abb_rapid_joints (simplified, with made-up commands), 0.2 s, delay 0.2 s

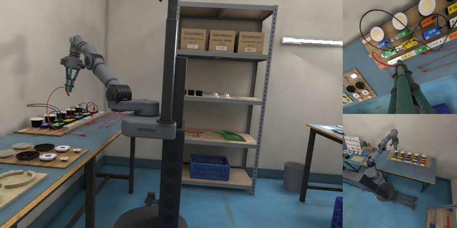R joints -33 72 49 20 -43 138 -105, 578 -165 999, 14 10 -99, 29 -96 -5, 10. Torso joints 635. Base. Camera -139 1271 1124, 5 -99 -16, -100 -6 6
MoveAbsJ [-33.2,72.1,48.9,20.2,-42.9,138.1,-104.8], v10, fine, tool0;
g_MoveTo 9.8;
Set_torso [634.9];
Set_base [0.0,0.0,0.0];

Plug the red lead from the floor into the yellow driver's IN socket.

MoveAbsJ [-55.2,100.1,60.5,12.3,-22.3,119.2,-76.4], v600, fine, tool0;
g_MoveTo 0.0;
Set_torso [632.7];
